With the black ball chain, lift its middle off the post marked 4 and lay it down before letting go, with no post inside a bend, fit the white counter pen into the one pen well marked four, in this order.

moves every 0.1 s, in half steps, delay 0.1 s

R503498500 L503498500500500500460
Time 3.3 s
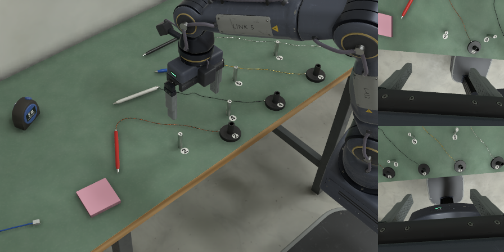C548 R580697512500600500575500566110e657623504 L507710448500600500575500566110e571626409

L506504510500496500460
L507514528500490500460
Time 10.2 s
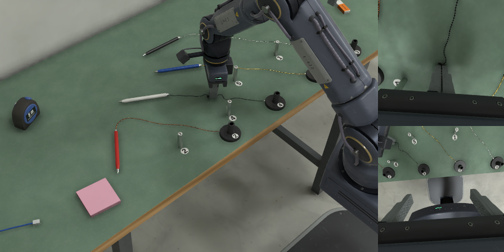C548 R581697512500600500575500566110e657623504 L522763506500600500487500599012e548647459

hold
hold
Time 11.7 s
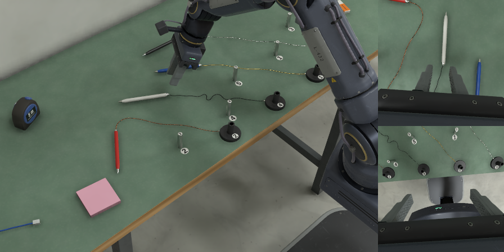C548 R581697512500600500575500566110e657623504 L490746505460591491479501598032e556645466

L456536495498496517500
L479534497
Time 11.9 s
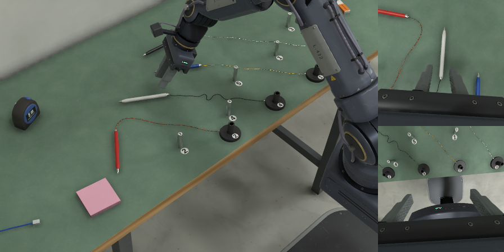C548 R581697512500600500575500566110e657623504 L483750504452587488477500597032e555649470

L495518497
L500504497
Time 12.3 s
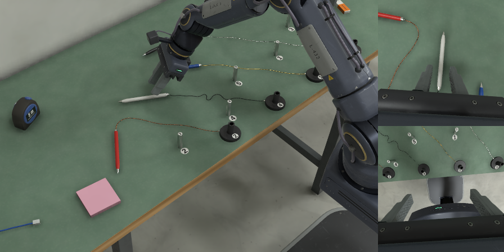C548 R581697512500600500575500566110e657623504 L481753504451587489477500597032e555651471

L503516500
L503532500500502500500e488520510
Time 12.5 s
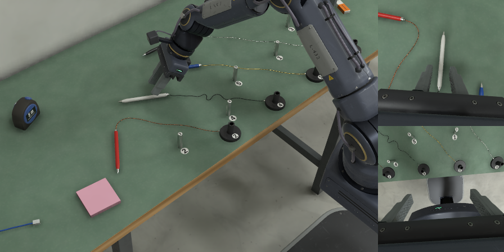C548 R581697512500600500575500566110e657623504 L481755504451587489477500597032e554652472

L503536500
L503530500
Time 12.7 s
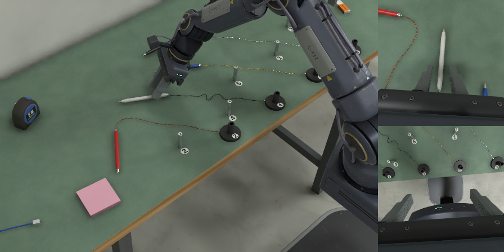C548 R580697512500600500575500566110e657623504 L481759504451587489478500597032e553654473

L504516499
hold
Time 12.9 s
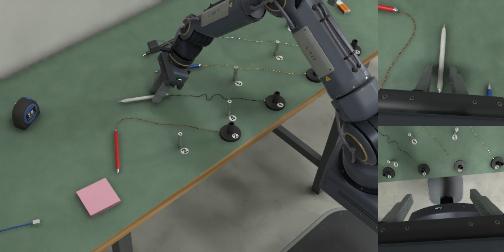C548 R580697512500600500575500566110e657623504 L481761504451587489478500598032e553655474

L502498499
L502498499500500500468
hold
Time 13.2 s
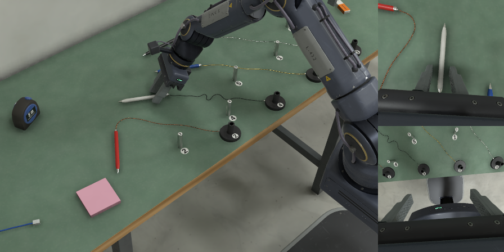C548 R581697512500600500575500566110e657623504 L481761504451587489478500598032e553655474

hold
hold
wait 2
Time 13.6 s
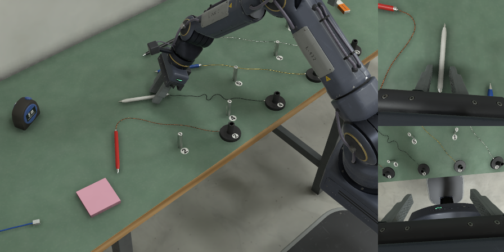C548 R581697512500600500575500566110e657623504 L482761504451587489478500598026e553655474

hold
hold
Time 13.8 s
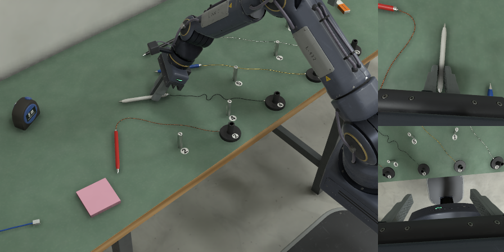C548 R581697512500600500575500566110e657623504 L481761504451587489478500598009e553655474

hold
hold
L512480498501500494500
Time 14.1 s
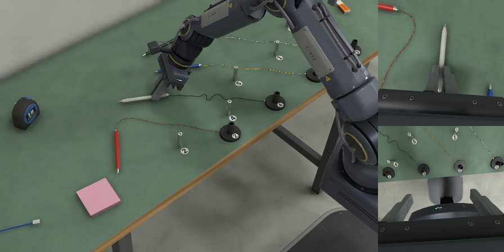C548 R581697512500600500575500566110e657623504 L481761504451587489478500598009e553655474

L522462498503500487500
L531446497506500479500
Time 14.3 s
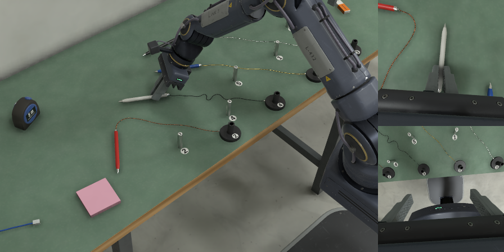C548 R580697512500600500575500566110e657623504 L483759504454588489478500598009e552652470

L541438497507500471500
L550432497509500467500
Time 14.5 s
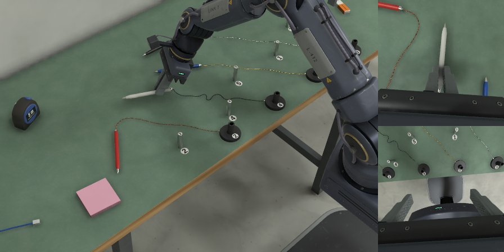C548 R581697512500600500575500566110e657623504 L487753503462592492478500597009e551647463

L553436498507500465500
L558442498507500465500
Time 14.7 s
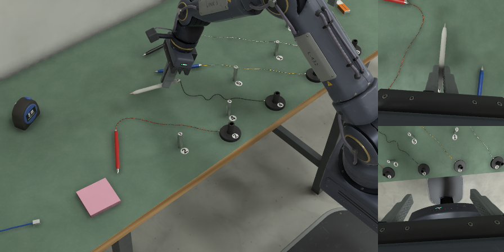C548 R581697512500600500575500566110e657623504 L492746503474596495478499597009e550644456

L563448497507500465500
L570454496509500464500
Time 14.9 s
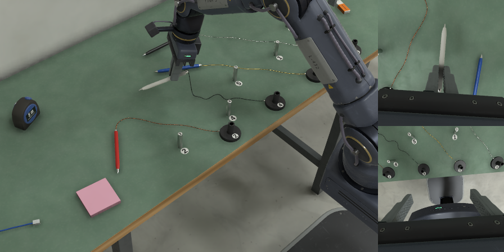C548 R580697512500600500575500566110e657623504 L498740503487599497478500598009e550641451

L573460497509500464500
L576466497506500464500
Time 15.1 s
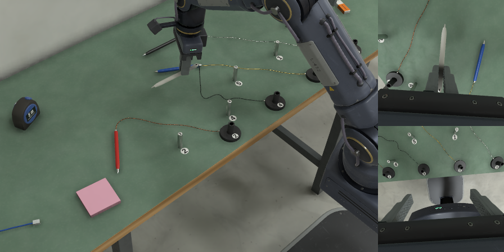C548 R581697512500600500575500566110e657623504 L506735502500600501478499597009e550640447

L578470497506500464500
L577474496507500465500
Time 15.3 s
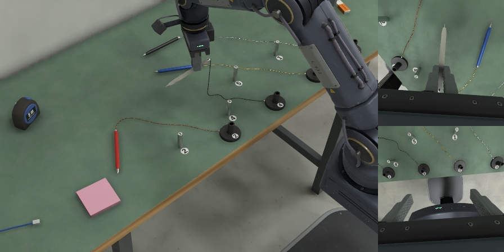C548 R581697512500600500575500566110e657623504 L514731502513599503478500598009e550639444

L580478496509500464500
L583478496509500464500
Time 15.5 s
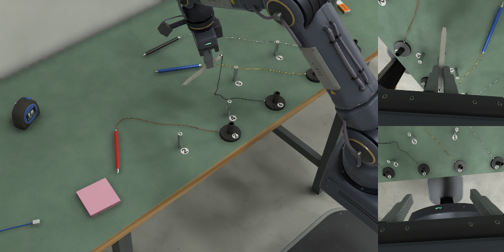C548 R580697512500600500575500566110e657623504 L522729502526596506478500598009e550638441

L580480496507500465500
L577482496507500465500
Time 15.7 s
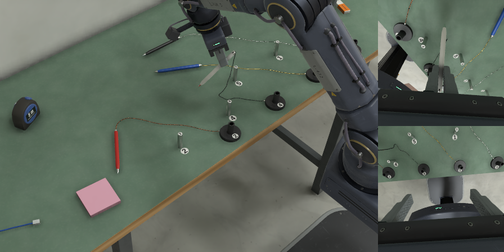C548 R580697512500600500575500566110e657623504 L531727501538592509478500598009e550637439

L576486497509500464500
L574488498509500464500
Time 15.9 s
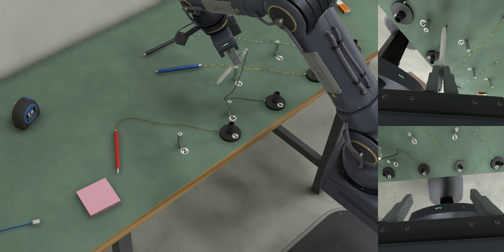C548 R581697512500600500575500566110e657623504 L539725501550586512478500598009e550638437

L571488498507500465500
L567492496507500465500
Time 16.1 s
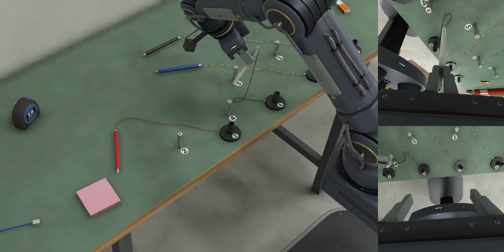C548 R580697512500600500575500566110e657623504 L547724501561578514478500598009e549638436

L564494499509500464500
L556498498507500465500
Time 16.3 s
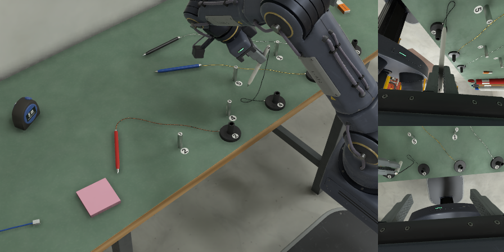C548 R581697512500600500575500566110e657623504 L554723500571569516478500598009e547639436

L547504500506500469500
L538510499505500478500
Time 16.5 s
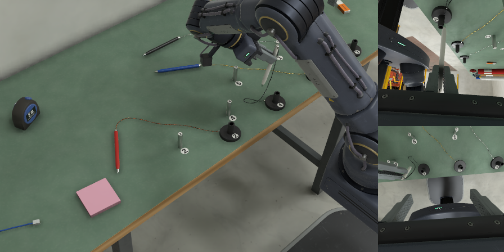C548 R580697512500600500575500566110e657623504 L559723500579558518478500598009e544642436

L529512497504500486500
L517506499502500493500
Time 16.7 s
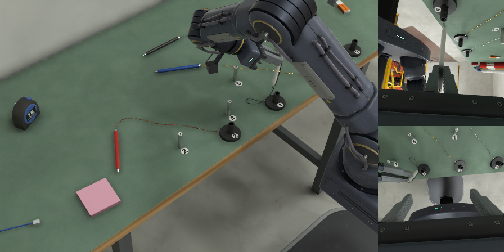C548 R580697512500600500575500566110e657623504 L563725500583552519478500598009e543643437

L507502499
hold
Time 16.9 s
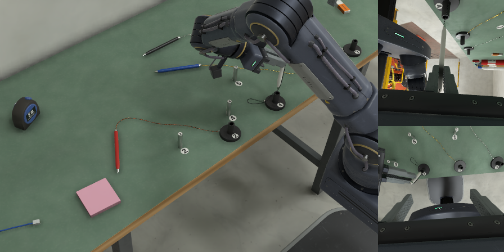C548 R580697512500600500575500566110e657623504 L564725500584550519478500598009e542644437

L502498499500500500500
hold
L503500497
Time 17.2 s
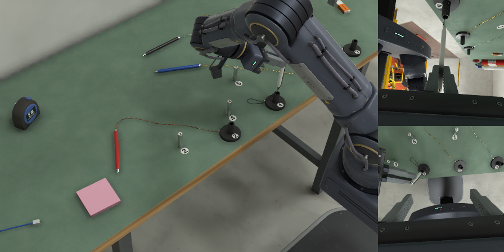C548 R581697512500600500575500566110e657623504 L564725500584550519478500598009e542644437

L508500488
L513500478
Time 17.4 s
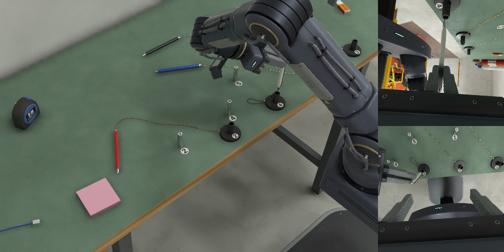C548 R580697512500600500575500566110e657623504 L565725499584550519478500598009e543643436

L523500486502500499500
L526500499
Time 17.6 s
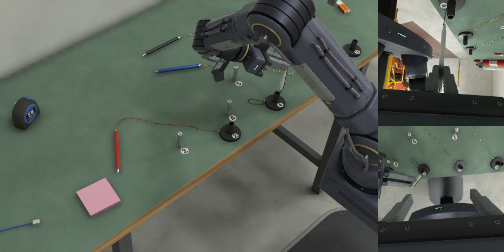C548 R581697512500600500575500566110e657623504 L567726497585550519478500597009e543642435

L511498509
L493498514
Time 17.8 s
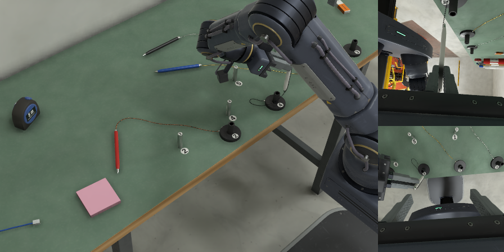C548 R581697512500600500575500566110e657623504 L568725498585549519478500598009e543642436

L482498513
L481498508
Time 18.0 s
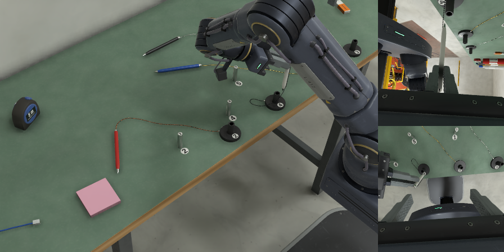C548 R580697512500600500575500566110e657623504 L566725500585549519478500598009e543643437

L488500505
hold
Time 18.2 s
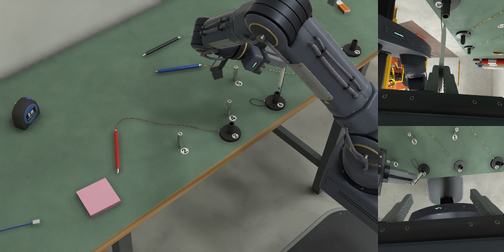C548 R580697512500600500575500566110e657623504 L564725500585549519478500598009e542644437

L502498499
hold
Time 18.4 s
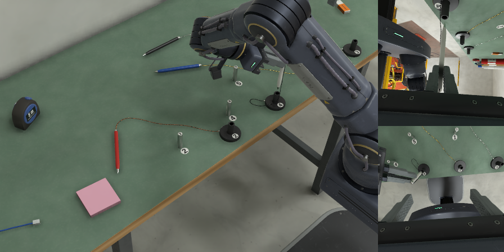C548 R580697512500600500575500566110e657623504 L564725500585549519478500598009e542644437

L502500499
L503510500
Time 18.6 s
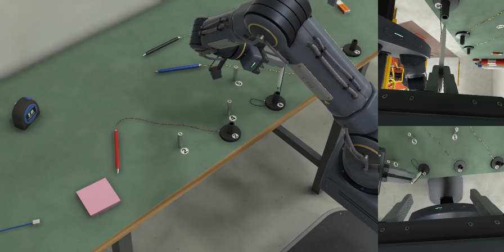C548 R581697512500600500575500566110e657623504 L564726500585549519478500598009e542644437

L503522500
L504528499e484518506
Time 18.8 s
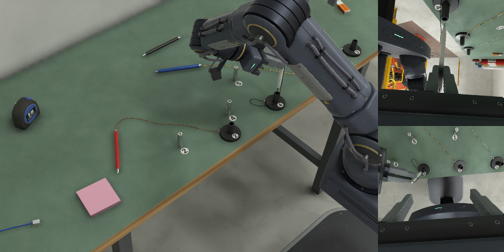C548 R581697512500600500575500566110e657623504 L564728500585549519478500598009e541645438

L503530500
L502530499
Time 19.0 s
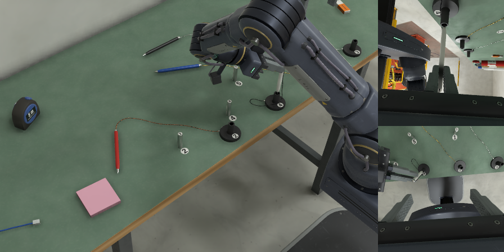C548 R580697512500600500575500566110e657623504 L564731500585549519478500598009e539647439

L502532499498500501500
L503528497
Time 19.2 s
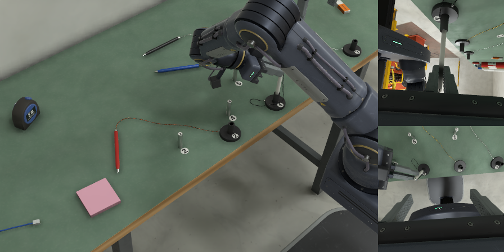C548 R580697512500600500575500566110e657623504 L564735500585549519478500598009e538649440

L504522499
L503512500
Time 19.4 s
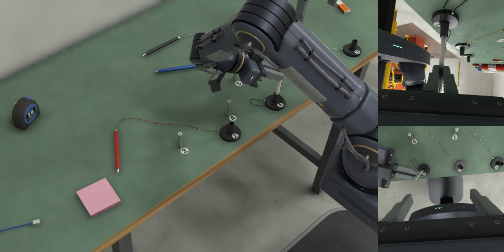C548 R580697512500600500575500566110e657623504 L564738500585550519478500598009e537651441

hold
hold
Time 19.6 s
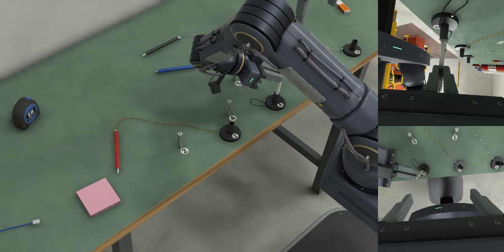C548 R581697512500600500575500566110e657623504 L564738500585549519478500598009e537651441

L502500499501500502523
hold
hold
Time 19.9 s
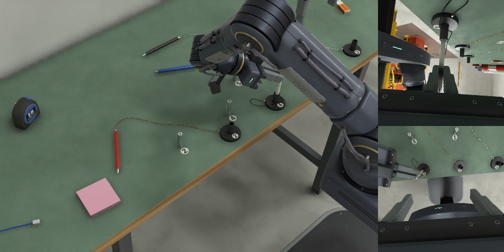C548 R581697512500600500575500566110e657623504 L564738500585549519478500598009e537651441

L503500500498500501500
hold
